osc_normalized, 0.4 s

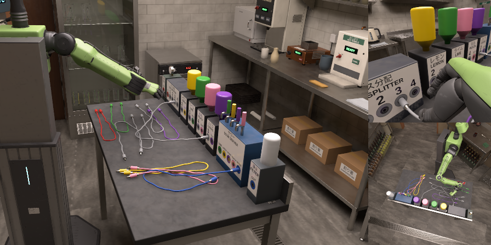R 336 -606 122, 37 -54 -75, -69 -71 17, 17, tips 15 24 124, 15 70 125, 6 44 74, -10 40 66. Base. Camera -1539 -458 845, 90 -14 -42, -13 -99 4

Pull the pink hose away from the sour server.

[0.001, -0.001, 0.000, 0.000, 0.000, 0.000, 0.65, 0.000, 0.000, 0.000, 0.000, 0.000, 0.000, 0.000, 0.000, 0.000, 0.000, 0.000, 0.000, -0.211, -0.002, 0.020]
